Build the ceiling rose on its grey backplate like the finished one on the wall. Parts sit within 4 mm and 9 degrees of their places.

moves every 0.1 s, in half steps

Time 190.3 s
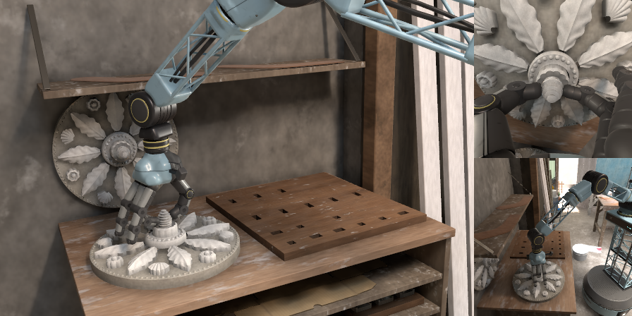C515 R452615530501600501424501436029t500472658i530603672m500524660r470604672e532481477

hold
Rt500502499m500497499
R502498501t500501500i500499500m500499500r500499500
R504496502t500499500m500501500
hold
R502496501t500499500
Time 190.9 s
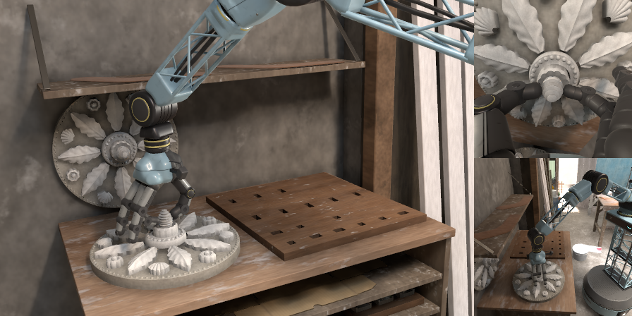C515 R453614530501600501424501436032t500471658i530602672m500526661r470603672e532481477

R500482500t500498500m500501500
R506466497e508474486
R520446488t500495500i500504498m500505500r500504498
R539438473t500493501i500511494m500508500r500513493
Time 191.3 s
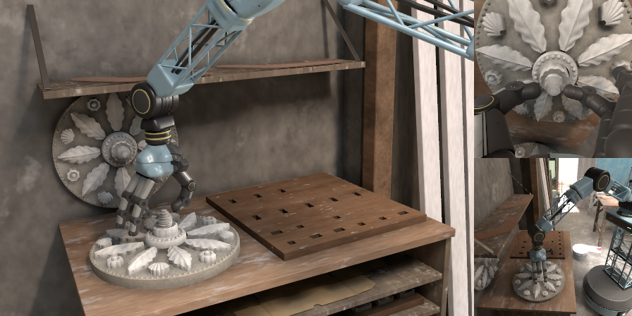C515 R455609529500600501424501436035t500469658i530603672m500527661r470603671e534475475

R565436460t500490506i500513492m500511504r500516490
R588444445t500489511i500514491m500511509r500514490
R604450435t500490514i500512491m500510513r500509493
R609454431498500499500t500493511i500509493m500508512r500506495
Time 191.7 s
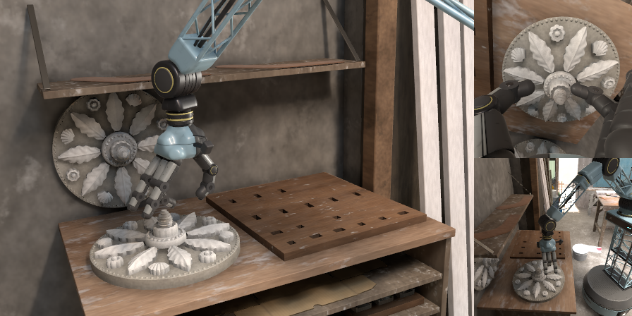C515 R471597519500600501424501435061t500457668i530620661m500541670r470621660e545454468

R599456437i500504496
R581458450498500499500t500498503i500504496r500502498e554430463
R552462466i500503497
R526466482t500501499i500503497
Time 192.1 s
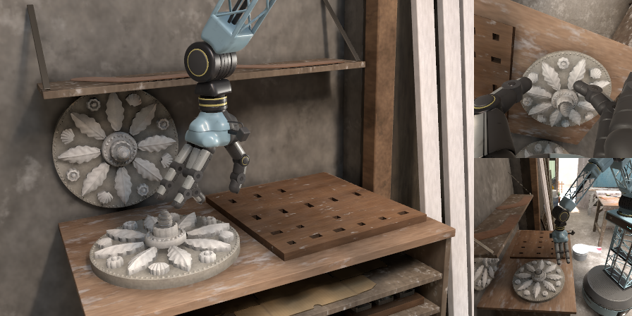C515 R488588508499600501424500435070t500452675i530621660m500545677r470624657e557439460

R510478494
Rt500500499
hold
Ri500503497
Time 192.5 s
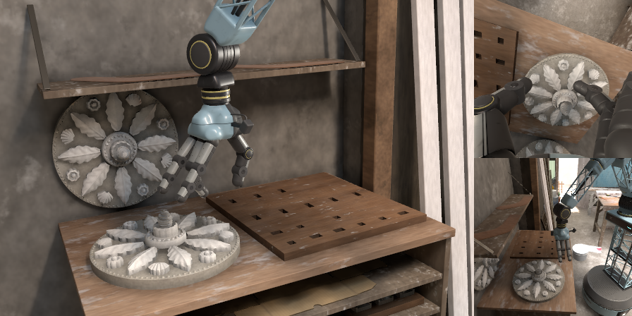C515 R489585508500600501424500435070t500452674i530620661m500545677r470625657e559437459

hold
hold
R498500499i500503497
hold
Ri500503497
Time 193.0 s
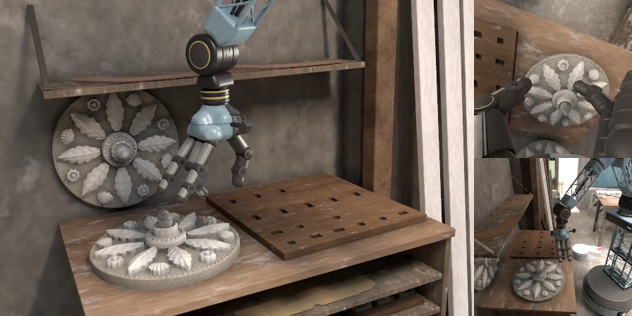C515 R489585507500600500424500435070t500452674i530618663m500545677r470625657e559437459

Ri500506494
R502500501
hold
hold
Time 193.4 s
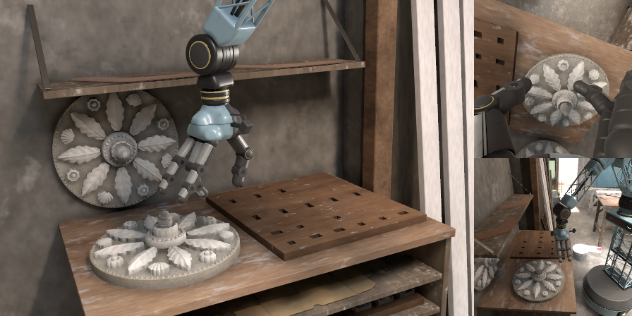C515 R489585507500600500424500435070t500452674i530618662m500545677r470625657e559437459

hold
hold
hold
hold
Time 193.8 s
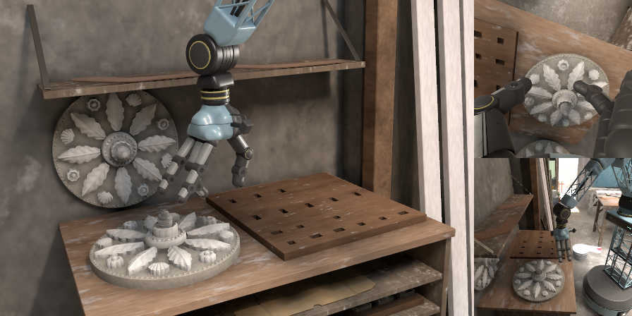C515 R489585507500600500424500435070t500452674i530619662m500545677r470625657e559437459

done
